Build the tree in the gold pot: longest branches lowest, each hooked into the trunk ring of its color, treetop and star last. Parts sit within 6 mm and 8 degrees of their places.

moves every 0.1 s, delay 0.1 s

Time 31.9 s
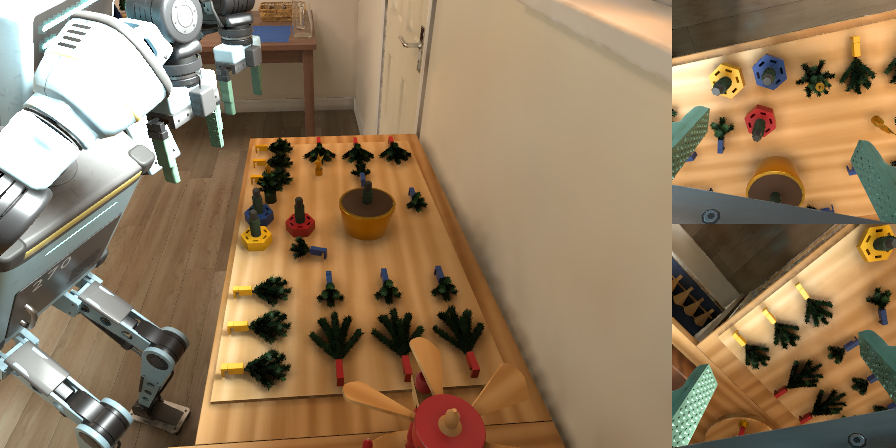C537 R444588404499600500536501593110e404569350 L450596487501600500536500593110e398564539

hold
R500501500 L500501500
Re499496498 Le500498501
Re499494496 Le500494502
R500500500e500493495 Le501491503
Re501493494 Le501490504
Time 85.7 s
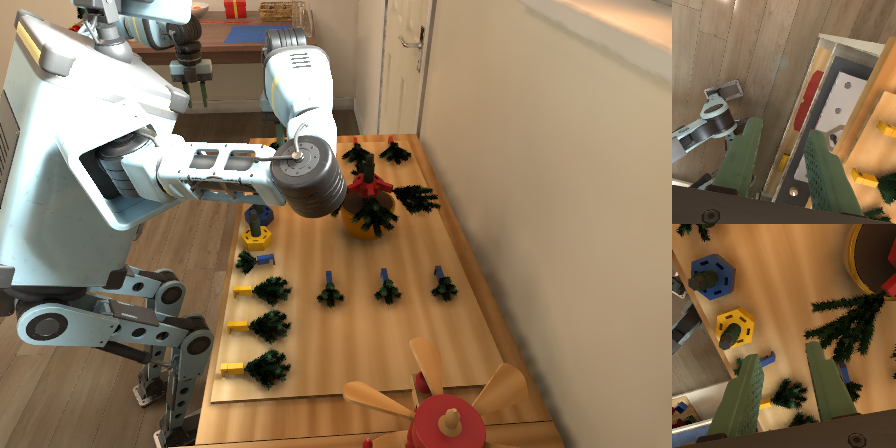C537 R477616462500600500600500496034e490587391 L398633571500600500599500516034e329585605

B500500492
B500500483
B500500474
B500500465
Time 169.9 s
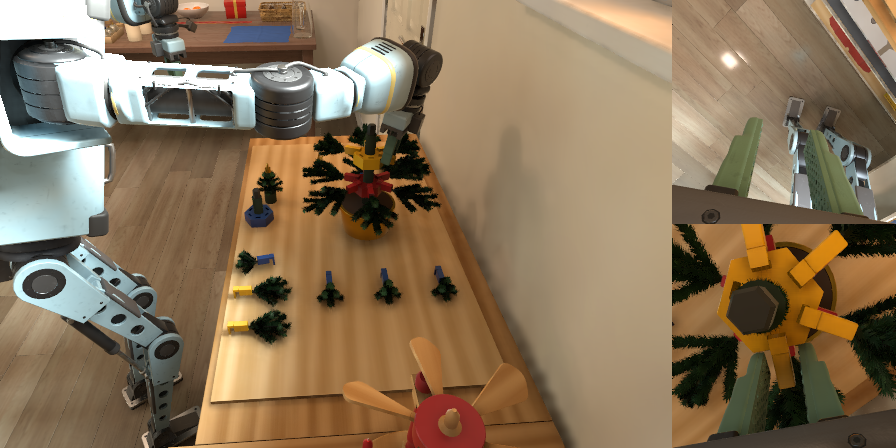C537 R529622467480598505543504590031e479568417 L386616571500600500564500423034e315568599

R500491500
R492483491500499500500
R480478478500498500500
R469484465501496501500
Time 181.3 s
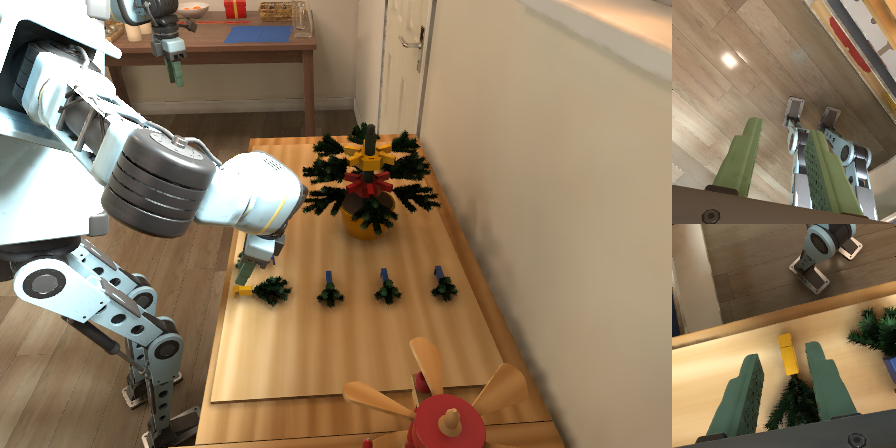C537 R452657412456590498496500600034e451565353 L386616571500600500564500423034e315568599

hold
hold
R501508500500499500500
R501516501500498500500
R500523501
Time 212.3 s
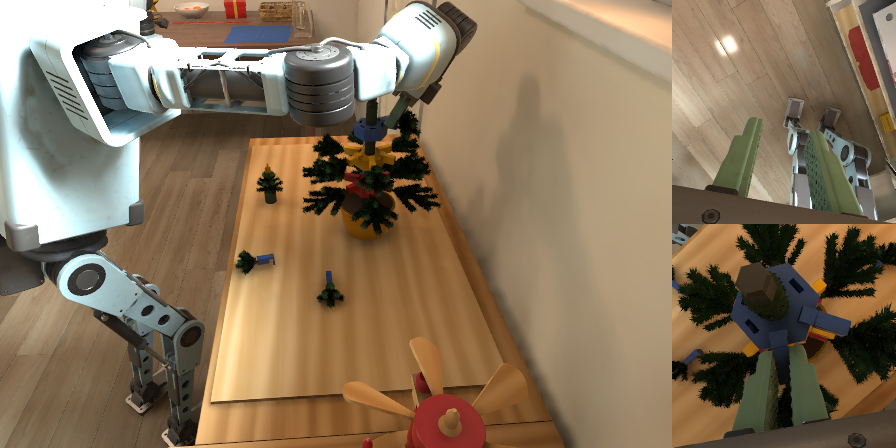C537 R529600467460590518544501590011e494557404 L367616578500600500581500441034e291568587

R500512500
R500511500
R500505500500500500513
hold
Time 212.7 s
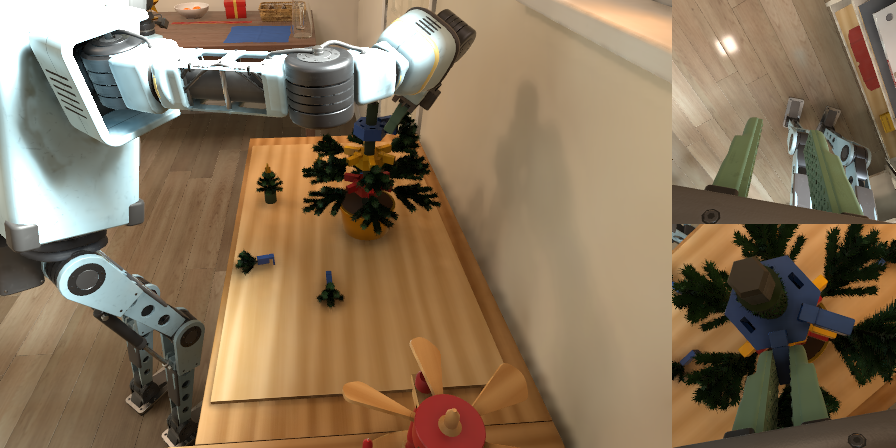C537 R529603467460590519544501590012e494558404 L367616578500600500581500441034e291568587

hold
hold
R500499500500500500510
R500494500
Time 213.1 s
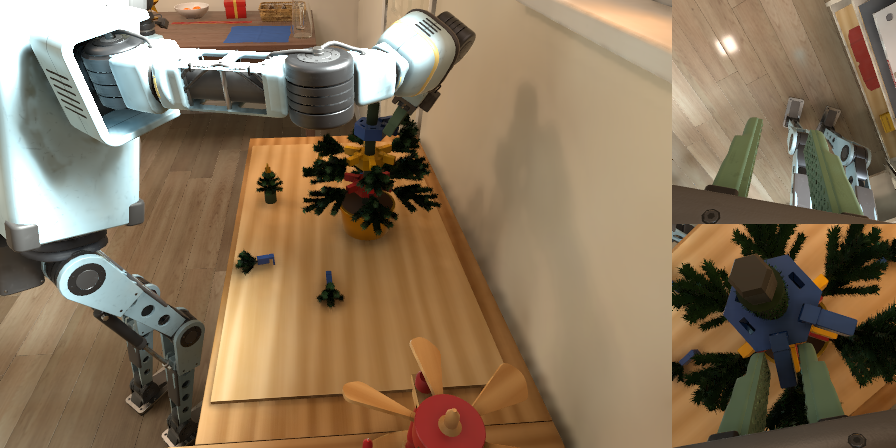C537 R529604467460590518544501590024e494558404 L367616578500600500581500441034e291568587

R499487498500501500500
R492476488500505500500
R484470476501510500500
R474484461501518500500
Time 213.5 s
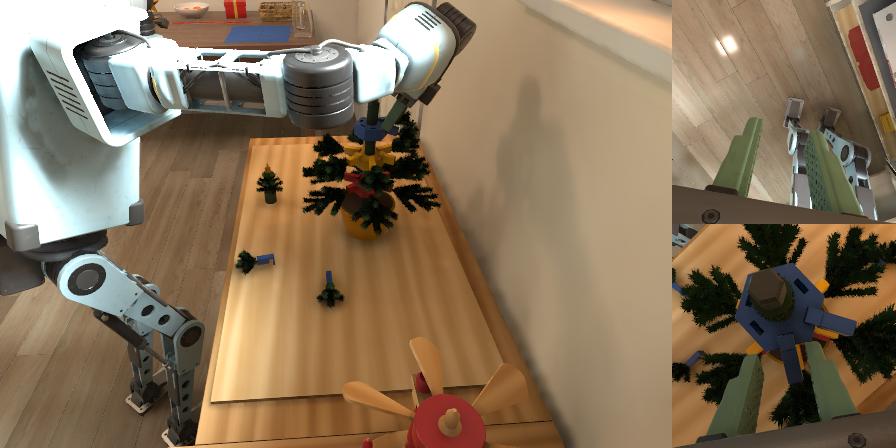C537 R526597464461590520548501587034e491557396 L367616578500600500581500441034e291568587

R468506452500524500500
R466523449500527501500e455518430
R468532452501528501500e447519437
R470540455501527501500e442519445
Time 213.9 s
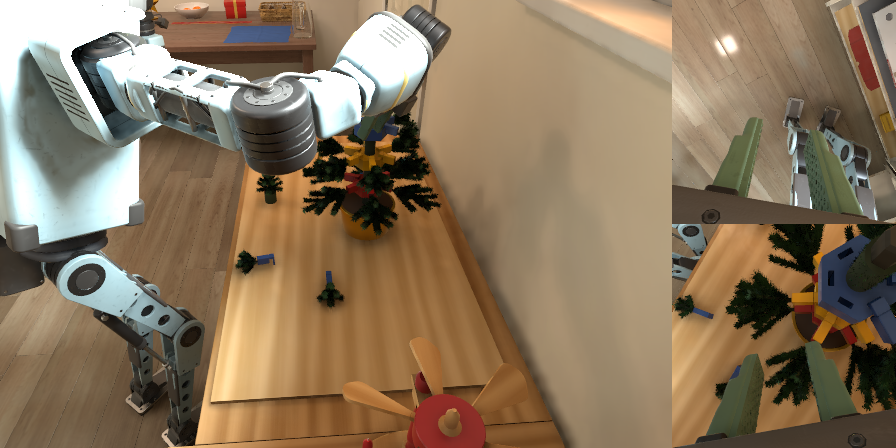C537 R512601444471590533576501565034e472564368 L367616578500600500581500441034e291569588

R473545458500526500500e442513455 Le500496500
R475553462500525500500e445510465
R480556468500524500500e450507473
R485563474500522500500e462508483
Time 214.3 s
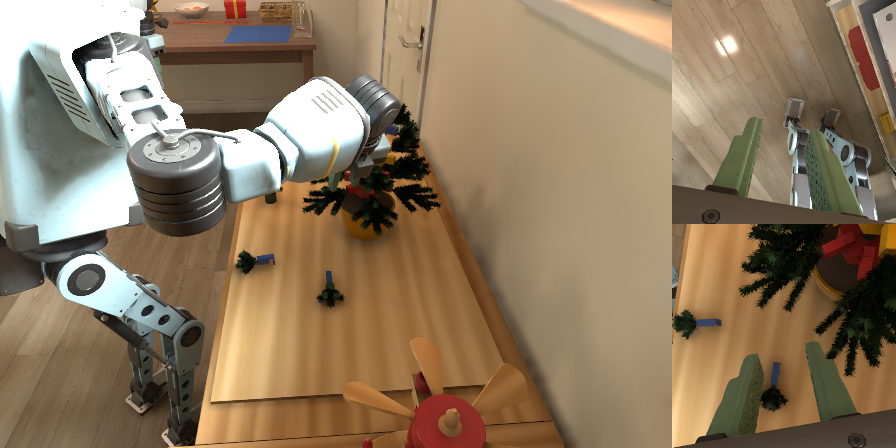C537 R501621427487590542595500531034e447568353 L367615578500600500581500441034e291567588

R489565481500519500500e476508491
R493563488500513500500e491510498
R497556493499508500500e503511503
R500539497499504499500
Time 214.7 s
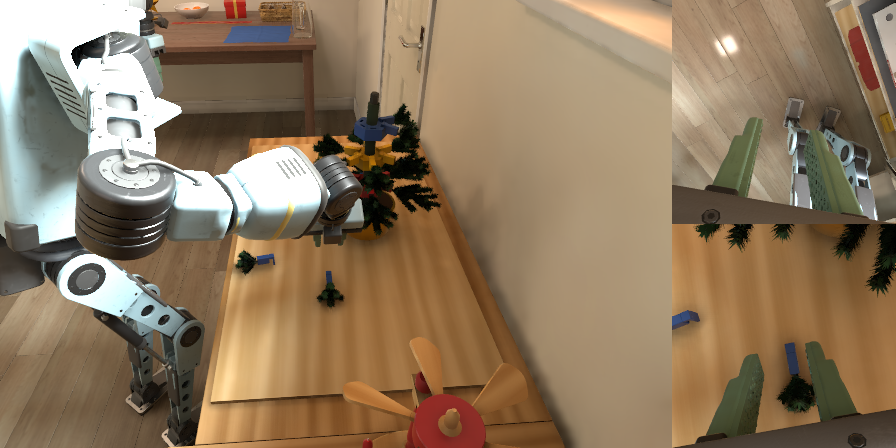C537 R496646420496590544600500508034e441571351 L367616578500600500581500441034e291568588

R500521499
R500508500
R500501500500500500500
hold
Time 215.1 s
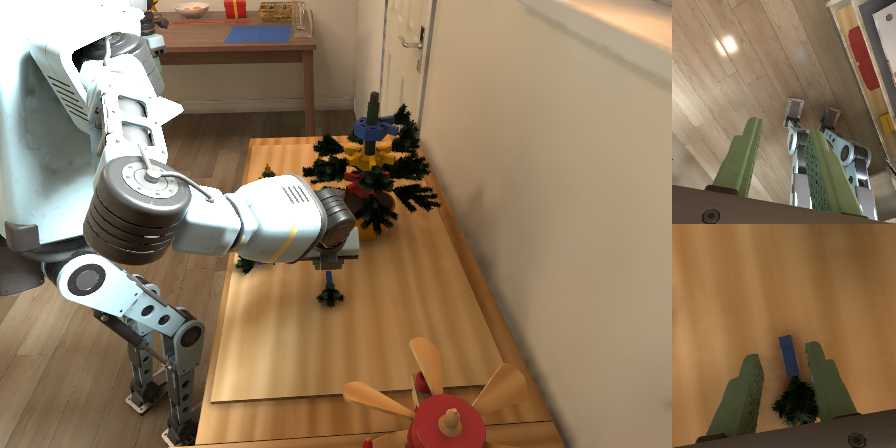C537 R496657420499590544600500504034e443574352 L367616578500600500581500441034e291568588

R500500500
R500501500
R501508500500499500500
R501515500500498500500
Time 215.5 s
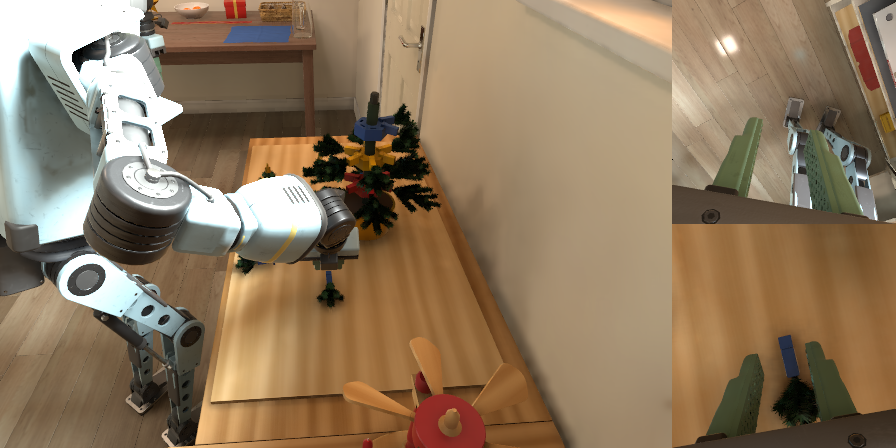C537 R496658419498590544600500504034e444574352 L367616578500600500581500441034e291568588

R501522499500498500500e508508505
R500524499e507510505
R500518499500499500500e505508504
R500510499500499500466
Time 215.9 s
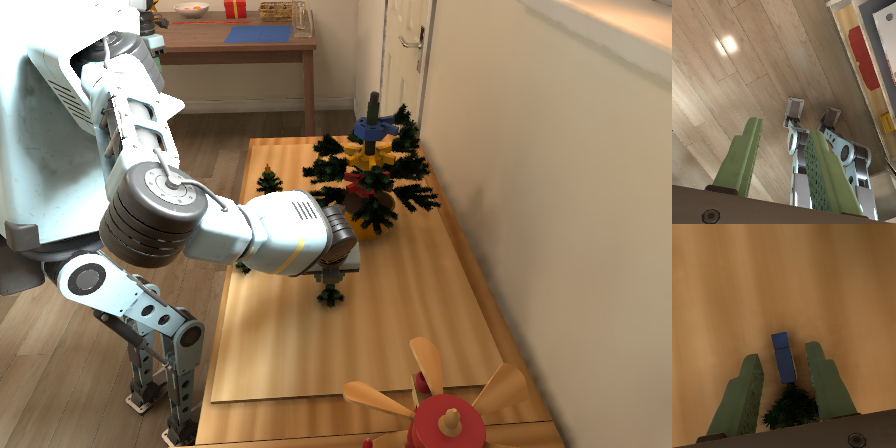C537 R497667419497590544600500507034e447577354 L367616578500600500581500441034e291567587

hold
hold
hold
hold
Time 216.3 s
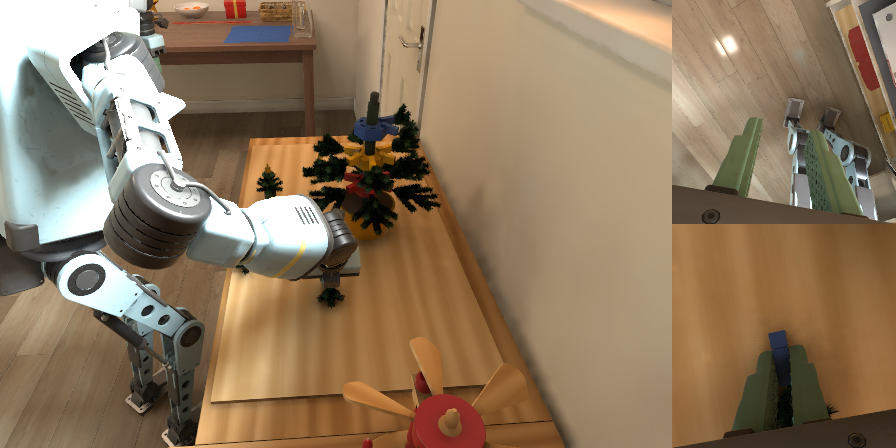C537 R496668419497590544600500507011e447578354 L367616578500600500581500441034e291568588

hold
R500499501
R500494500
R500486500
R501468501e491490494
R502449504e487487492
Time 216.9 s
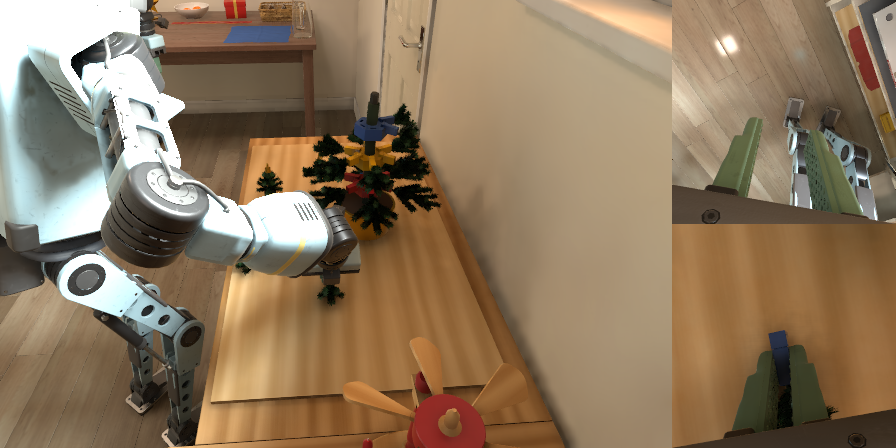C537 R497664419497590544600500507011e445575353 L367616578500600500581500441034e291568588

R504436509e490484493
R508431515e498486497
R512432522e510490503
R515434529e522492509
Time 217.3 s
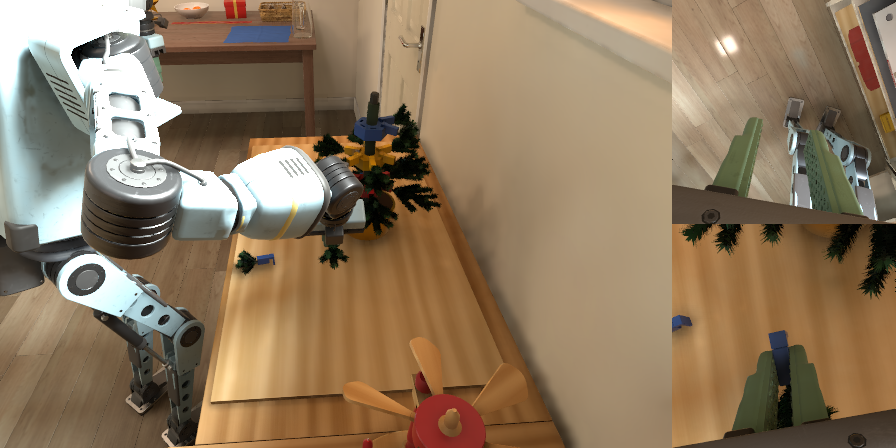C537 R499636424497590543600499507011e444569351 L367616578500600500581500441034e291568588

R519438537e533493515
R521442542e541491521
R524447546e546491528
R526452549e549490536
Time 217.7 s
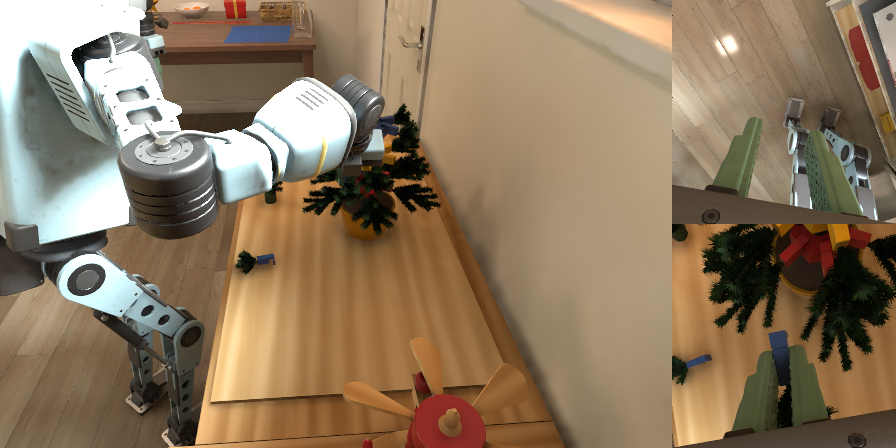C537 R508610439497590543600500507011e461565360 L367616578500600500581500441034e291567587

R525462550
R524471546
R516488530
R507502514
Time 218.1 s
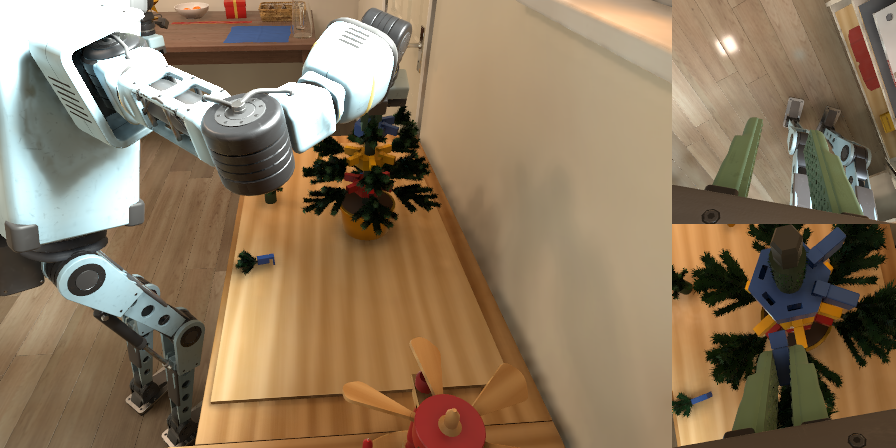C537 R519595459497590543600500507011e478561374 L367616578500600500581500441034e291568588

R502505503
hold
hold
hold
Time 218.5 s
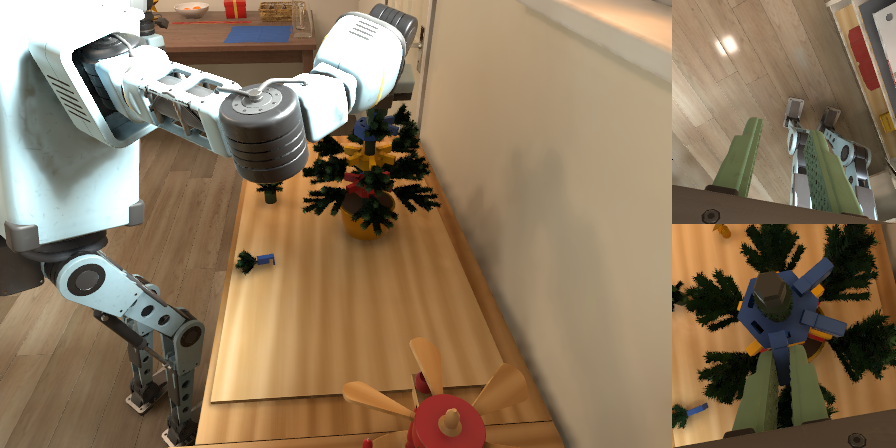C537 R520596461497590544600500507011e478561375 L367616578500600500581500441034e291568588

R501502501500500503500
R502504501499501506500
R501505500
R500505500
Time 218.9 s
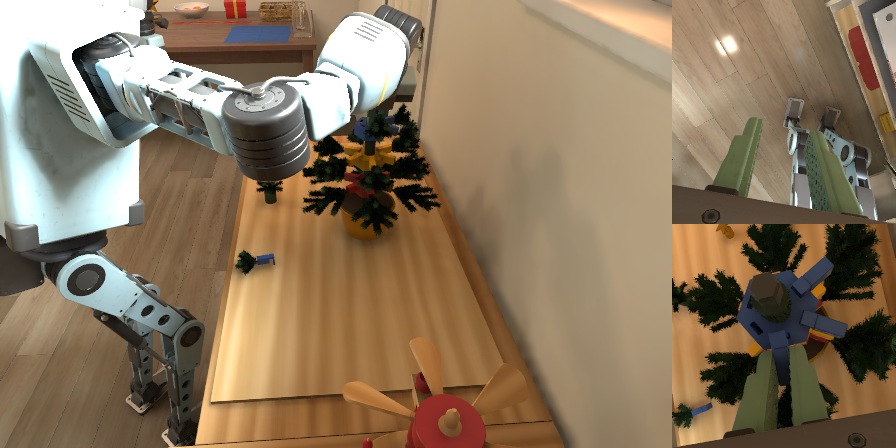C537 R520597461493590543600504507011e479561376 L367616578500600500581500441034e291568588

R500505500
R500506499
R500505499
hold
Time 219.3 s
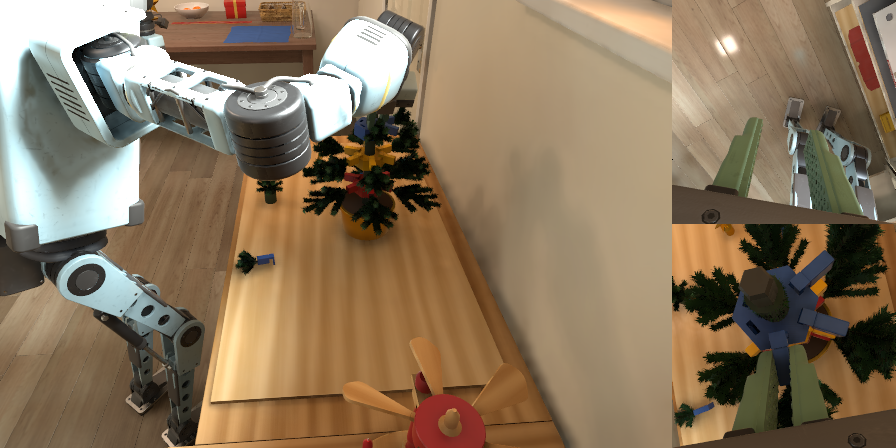C537 R520600461493590543600505506011e479561376 L367616578500600500581500441034e291568588

hold
hold
R500506500
R500512500
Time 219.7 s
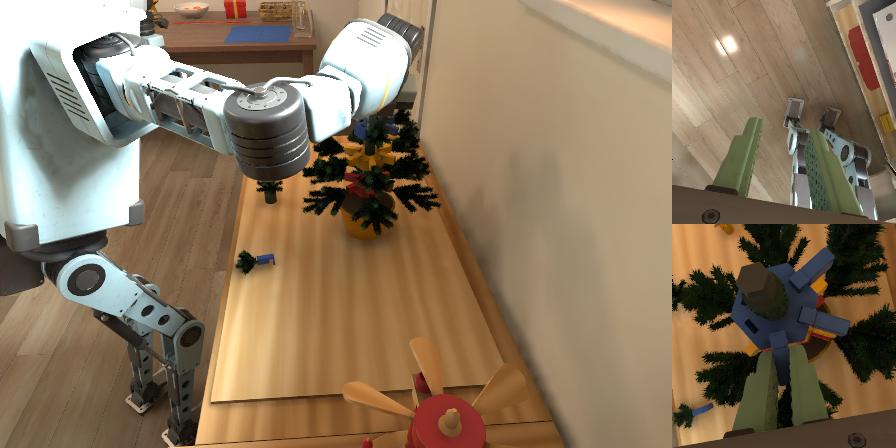C537 R520601461493590543600505506011e479561376 L367616578500600500581500441034e291568588

R500510500
R500505500500500500513
hold
hold
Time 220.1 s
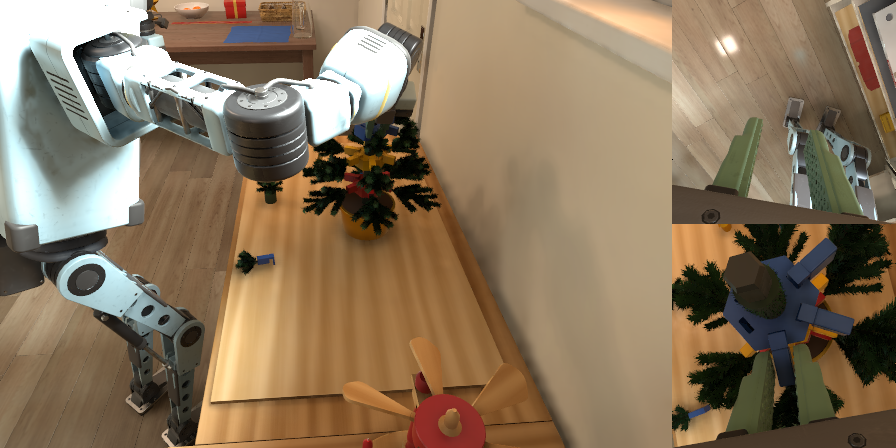C537 R520604461493590543600505506024e479561375 L367616578500600500581500441034e291568588

hold
R500499500500500500510
R499494501
R495488502499500500500
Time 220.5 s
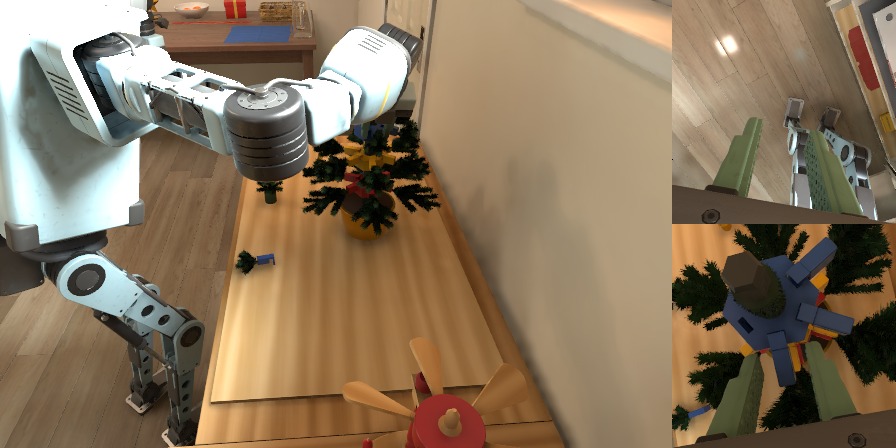C537 R520604461493590543600505506034e479561375 L367616578500600500581500441034e291568588

R477483507496499500500
R457483513492499499500
R440494517484499497500
R432506519477499495500
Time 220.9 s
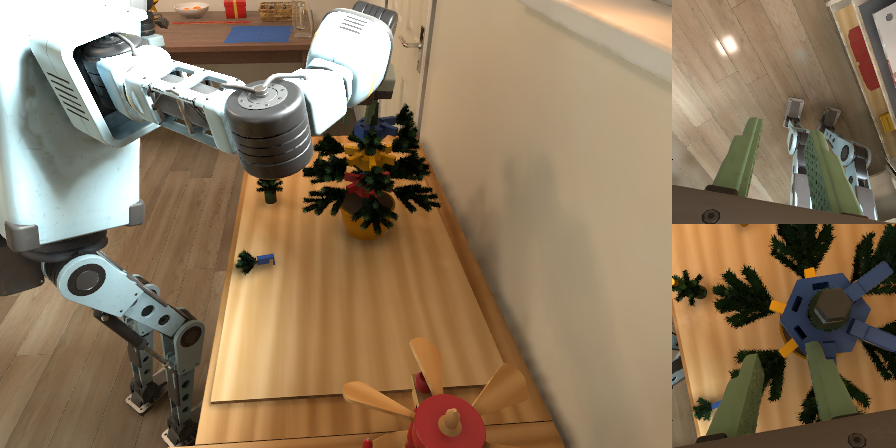C537 R504598466494595531600504507034e481560378 L367616578500600500581500441034e291568588

R435513518476499495500
R443514514479500496500e525490549
R461510509487500498500e516490537
R479505505494500499500
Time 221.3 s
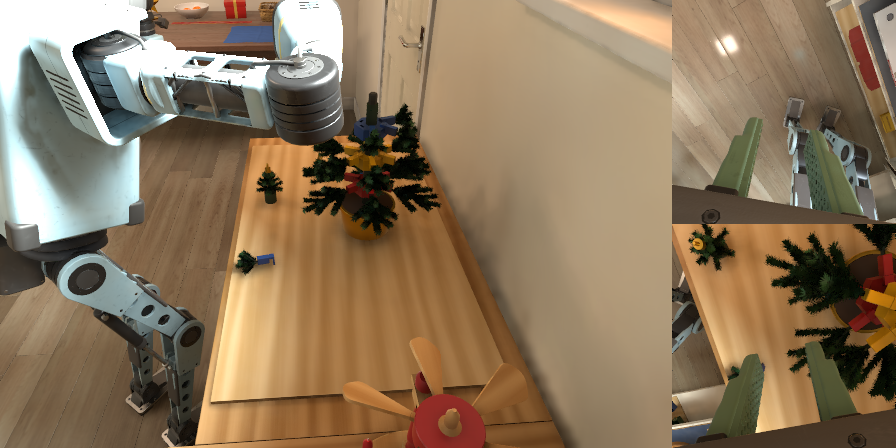C537 R481602473501600502600499507034e491556396 L367615578500600500581500441034e291567587

R492504501
R498501501
hold
R500500500
hold
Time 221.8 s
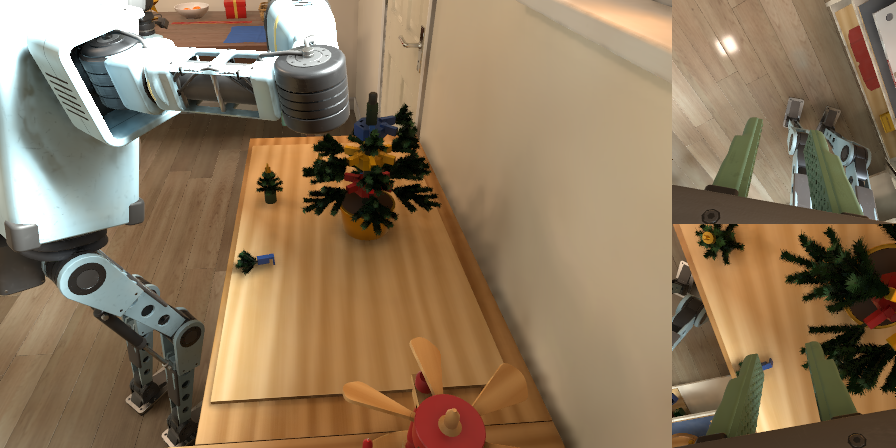C537 R478603473500600500600500507034e492556398 L367616578500600500581500441034e291567587

B500500495
B500499488
B499498479
B499497470
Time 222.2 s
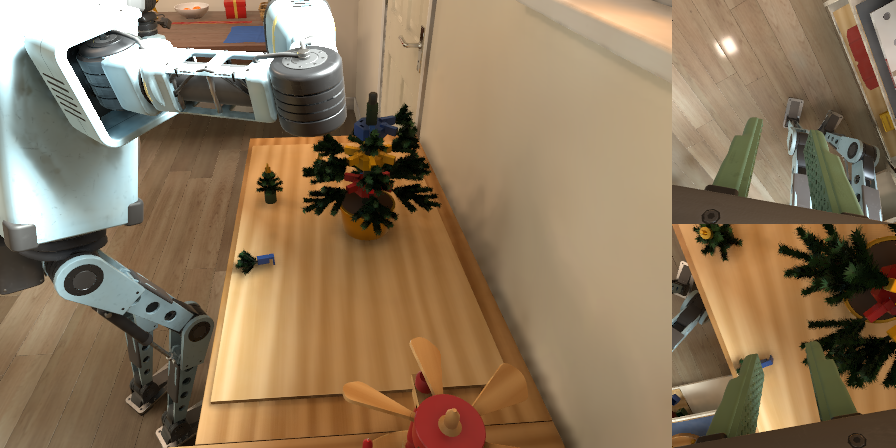C537 R479603469500600500600500503034e490556393 L371616578500600500578500438034e296567589

B499497461
R500500500 B499496453
B499496447
B499495440
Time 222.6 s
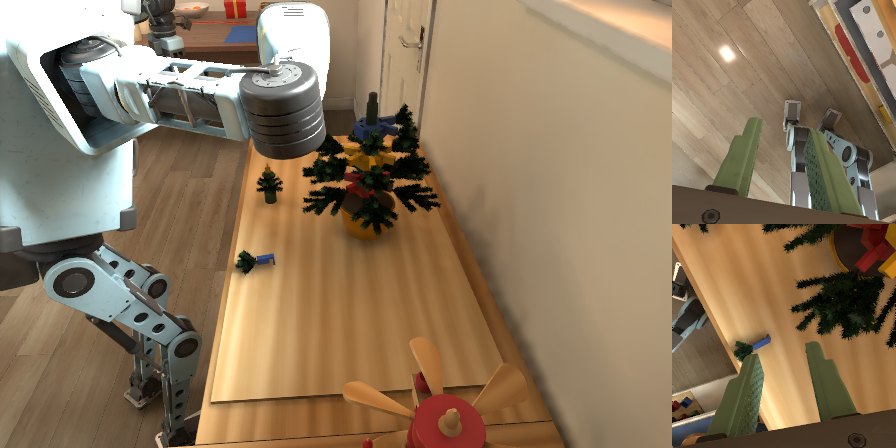C537 R480603451500600500599500490034e480556375 L388616574500600500569500428034e315567595

B498494434
B498494429
B498494425
B498494421
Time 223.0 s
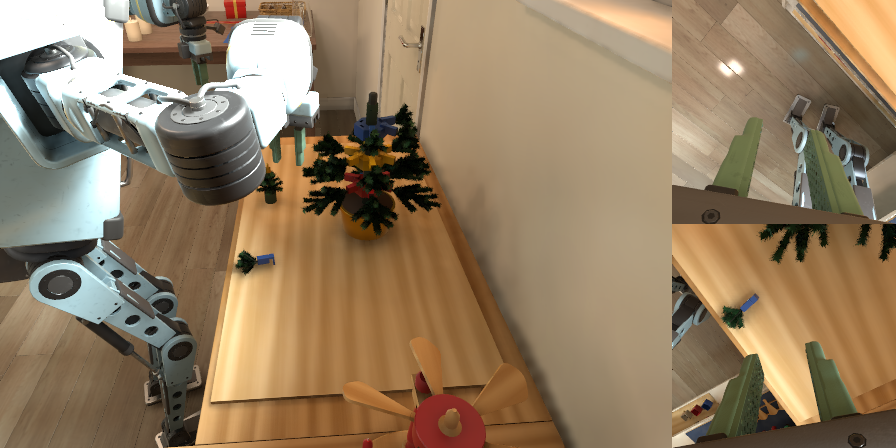C537 R476603424500600500595500469034e461556349 L412616563500600500553500415034e345567600

B498493419
B498493418
B498493419
B498493418
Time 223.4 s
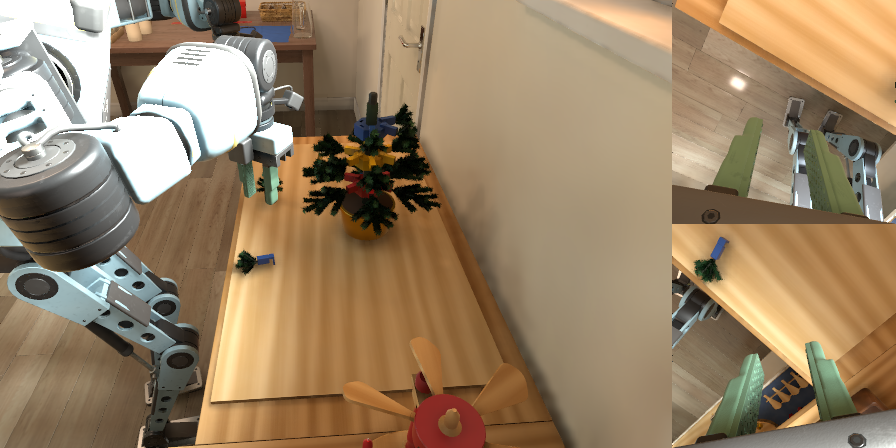C537 R465603394500600500585500447034e432556325 L437616544500600500530500405034e381567596

B498493420
B497494422
B498494426
B498494431
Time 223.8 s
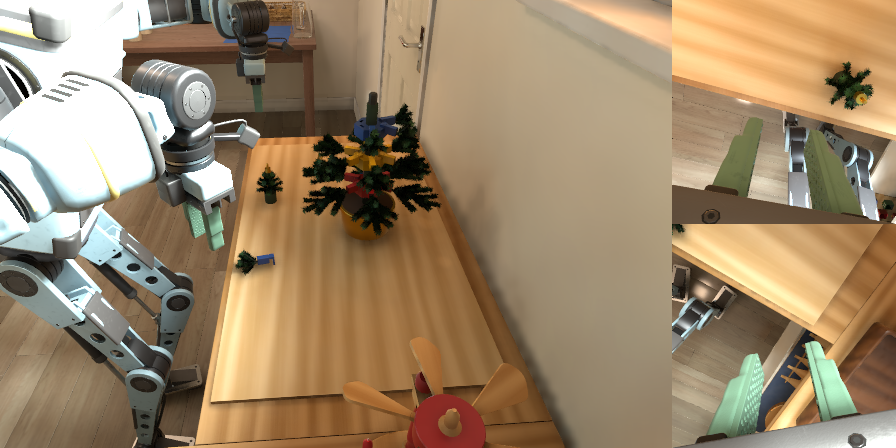C537 R448603369500600500570500428034e399556310 L456616521500600500507500400034e414567585

B498495437
B498495442
B499496448
B499496456
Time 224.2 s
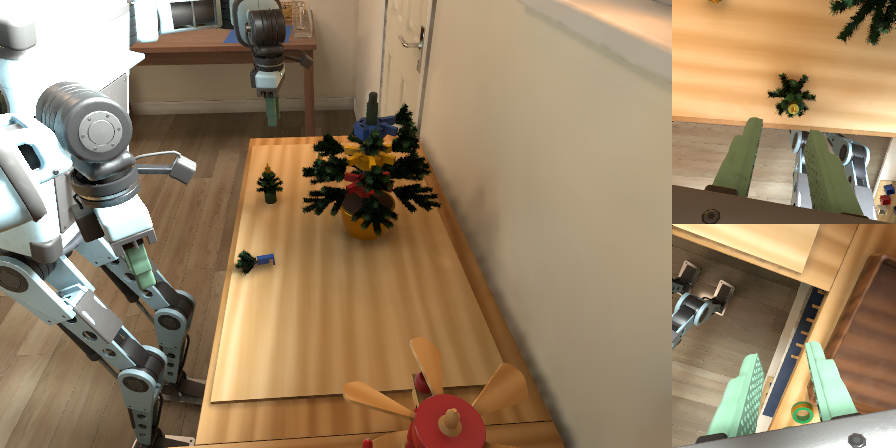C537 R431603353500600500556500417034e372556303 L466616502500600500489500401034e436567572

B499497465
B500498473
B500499481
B500499490
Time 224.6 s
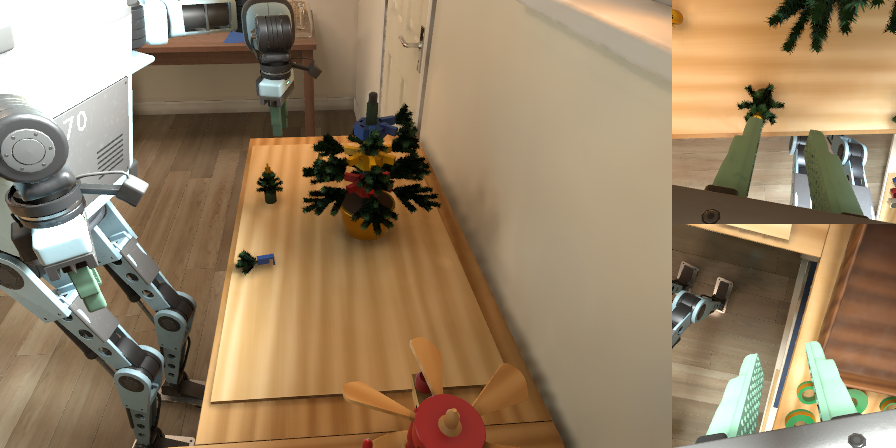C537 R422603346500600500548500412034e359556302 L470616491500600500480500402034e446567564

hold
hold
hold
hold
L499503496
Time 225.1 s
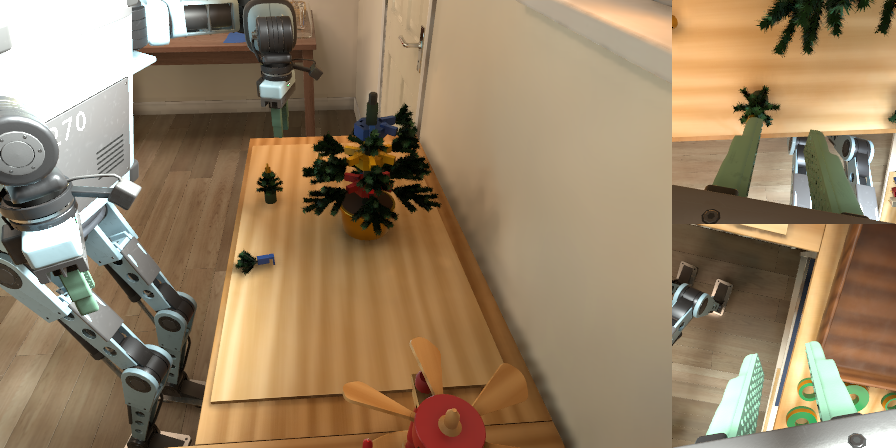C537 R421603346500600500548500412034e358556302 L470616491500600500480500402034e446567563

L498507489500499499500
L497515475500496497500
L496524462499491494500
L495530452499488492500
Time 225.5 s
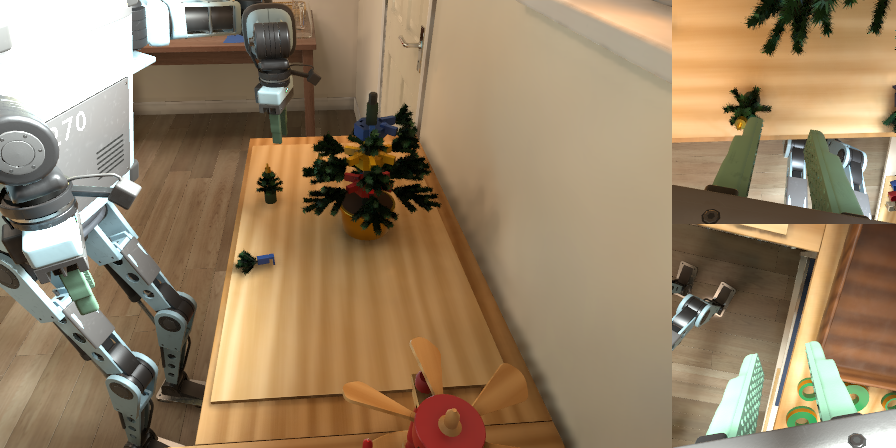C537 R421603346500600500548500412034e358556302 L469619486502600500483500402034e449569560

L494533448499486490500
L494534447500486489500
L494535448500486489500e519526443
L494536449500485490500e514526440
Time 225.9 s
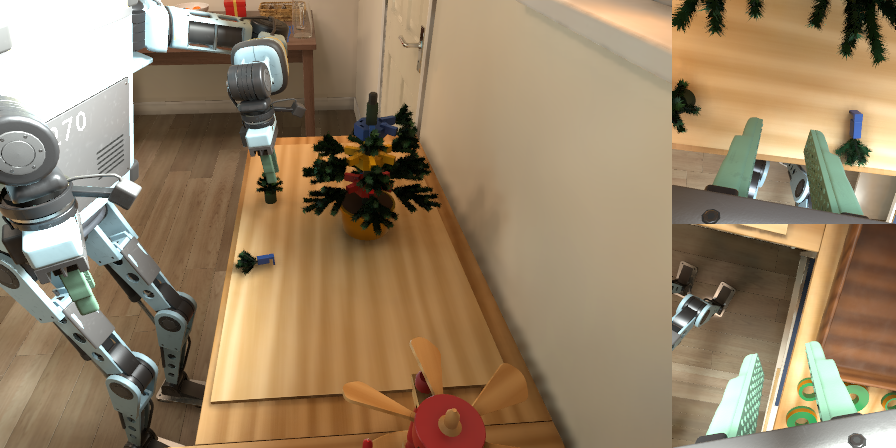C537 R421603346500600500548500412034e358556302 L466633464516599501502501400034e459580540

L494536451501486490500
L494536456501489492500
L495533463501492494500
L497525478
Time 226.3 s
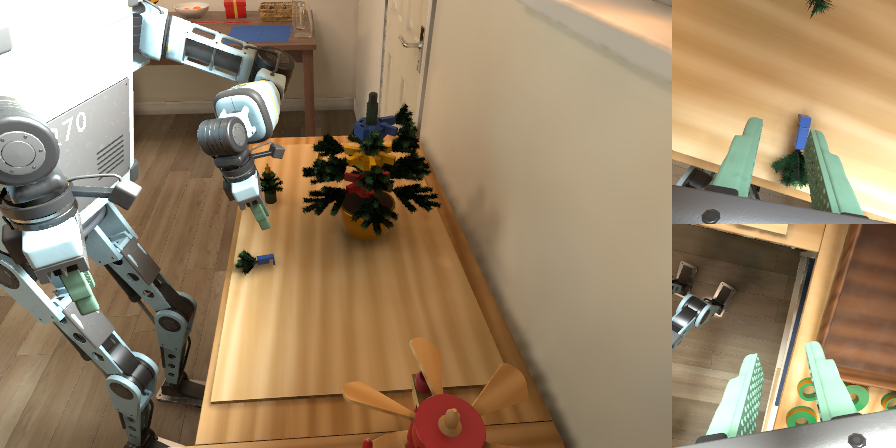C537 R421603346500600500548500412034e358556302 L463651441530595507523500403034e461594509

L499515491500499499500
L500507499
hold
hold
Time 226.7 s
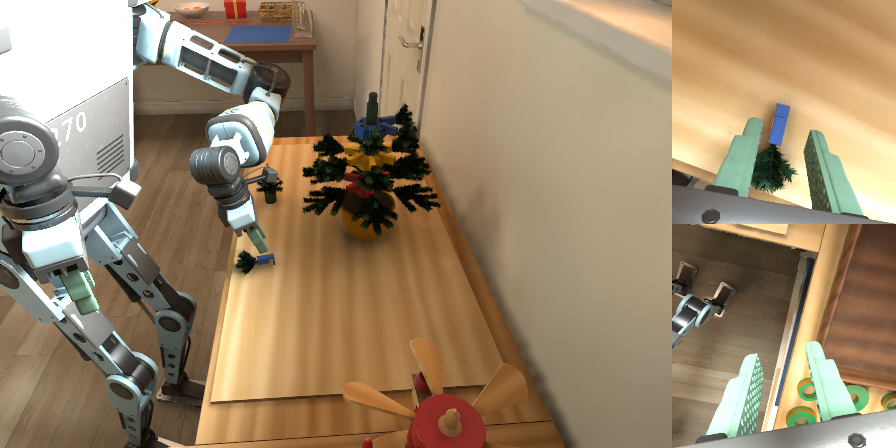C537 R421603346500600500548500412034e358556302 L462657437531595508525500403034e460597507

hold
L500508500
L500516500500501500500
L499523501
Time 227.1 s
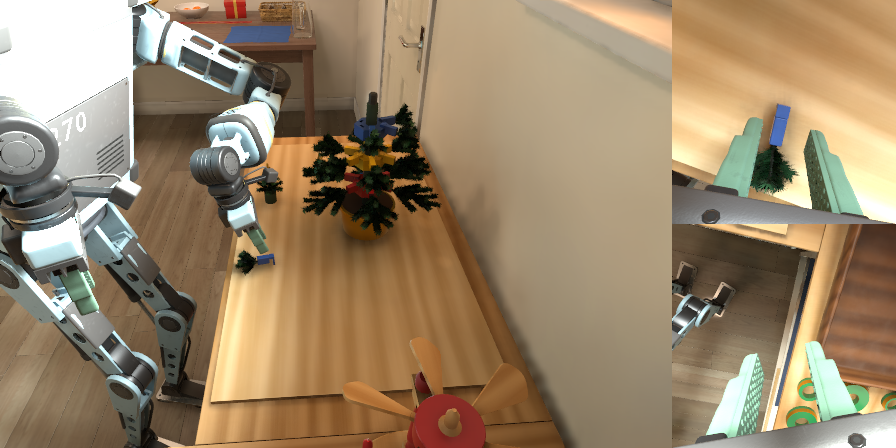C537 R421603346500600500548500412034e358556302 L462659437531595508525500403034e459598507

L499524501500501500500
L499518500
L500510500500500500466
L500504500
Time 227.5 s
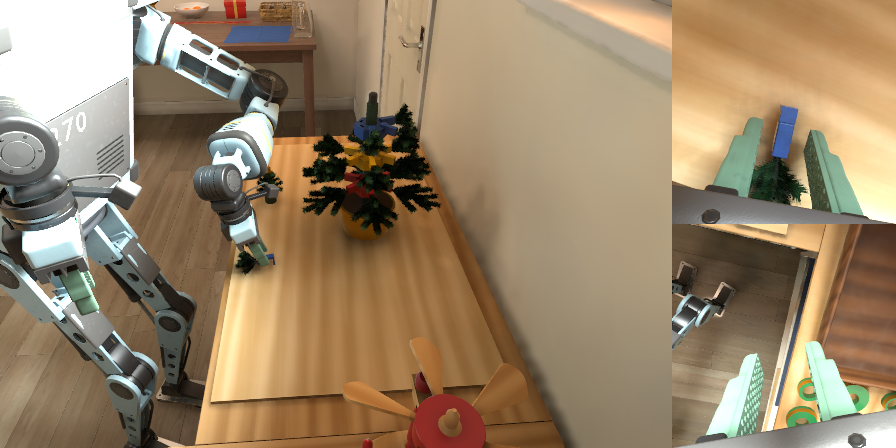C537 R421603346500600500548500412034e358556302 L462668437531595508524500403033e458602507

hold
L500500500
L500499500
L500494500
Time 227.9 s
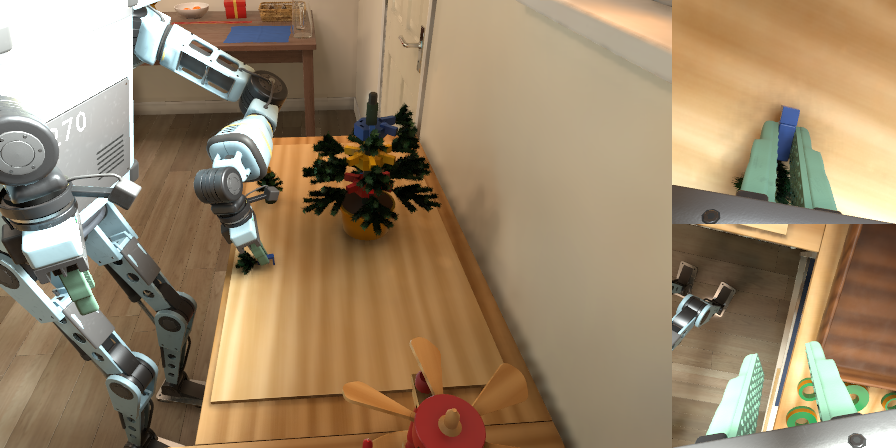C537 R421603346500600500548500412034e358556302 L462668437531595508524500403011e457602507

L501486500e504491501
L502468501e508483502
L502450502500499500500e511477503
L505439503500498500500e513472504
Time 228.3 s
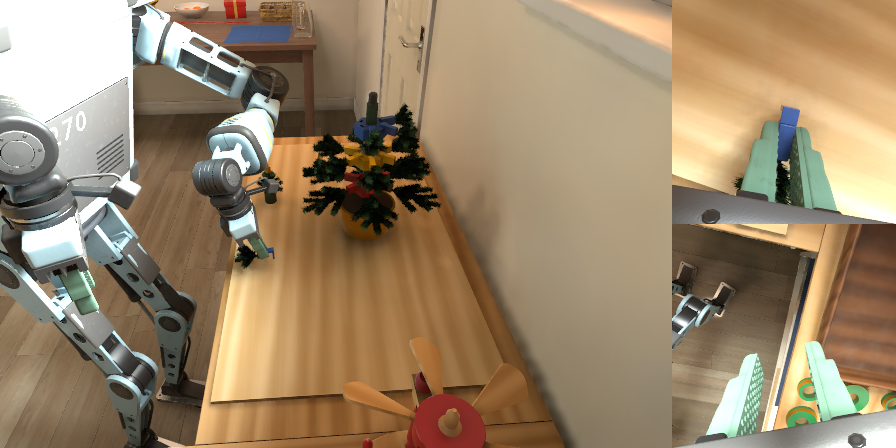C537 R421603346500600500548500412034e358556302 L463658437532595508524500403011e461595508

L509433506501497500500e516460503
L515432510501496500500e517446506
L521435513501495500500e514438511
L529438518501494500500e509437517
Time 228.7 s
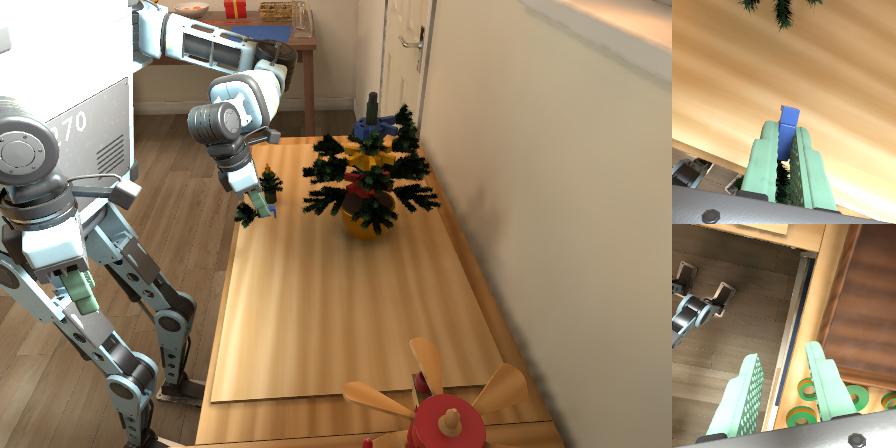C537 R421603346500600500548500412034e358556302 L467629440532594509529500404011e467574511

L535444522500493500500e502451522
L542449525500493500500e498465524
L547455528501492500500e495464523
L551464532501491500500e494469521
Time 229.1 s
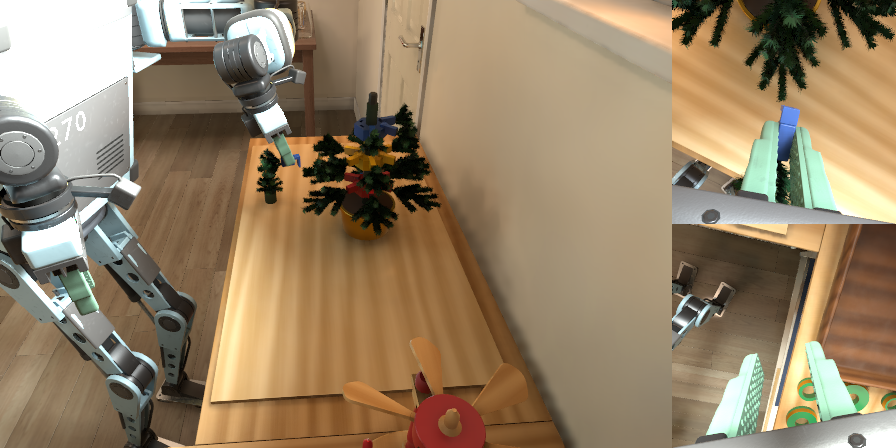C537 R421603346500600500548500412034e358556302 L483605450530595512538500408011e467555520

L554469533500491499500
L553481532500490500500
L548490529500490499500
L530501519500493499500
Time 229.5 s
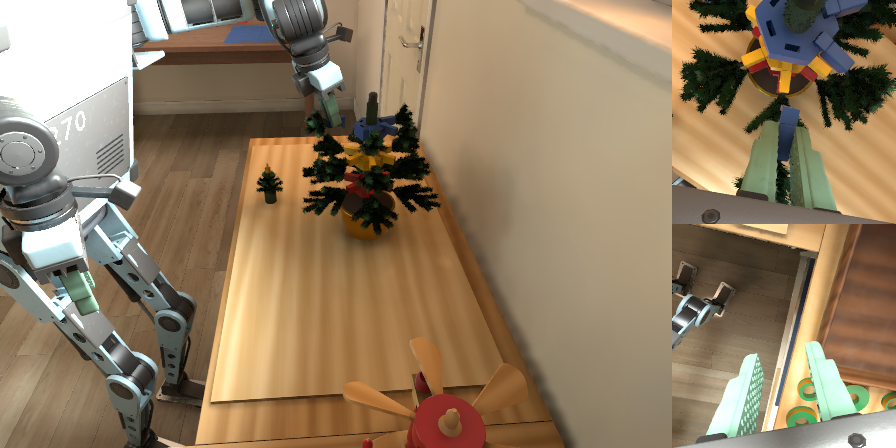C537 R421603346500600500548500412034e358556302 L506594463527595517552500414011e466550526

L513507508500496499500
L503507502
hold
hold
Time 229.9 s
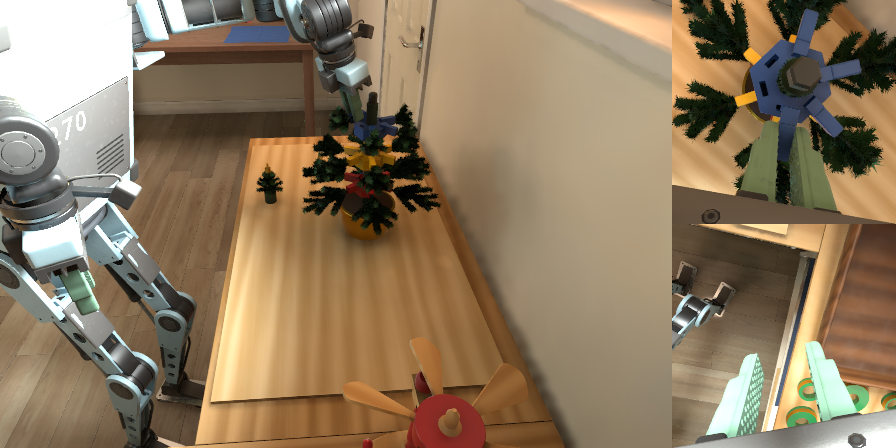C537 R421603346500600500548500412034e358556302 L512595467527595518556500417011e466551527

L500500499
hold
L498502501501504501500
L497504502501507501500
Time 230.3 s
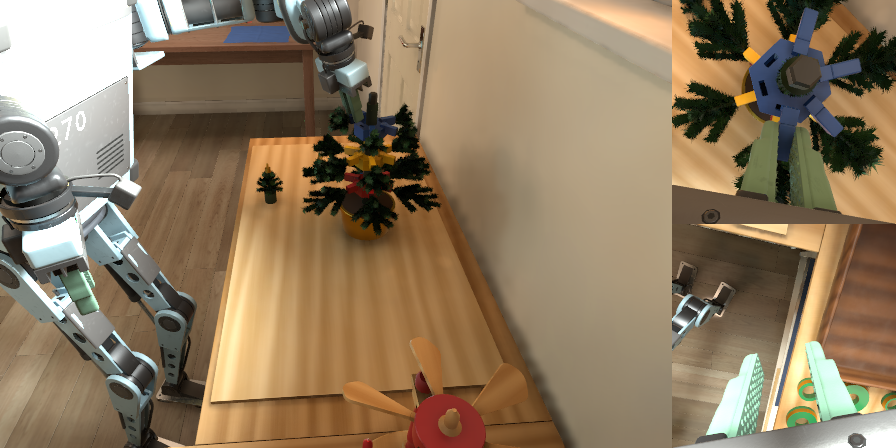C537 R421603346500600500548500412034e358556302 L512596467527595518554500416011e466551527

L497505502501505501500
L499505501
L500506500
L500507499
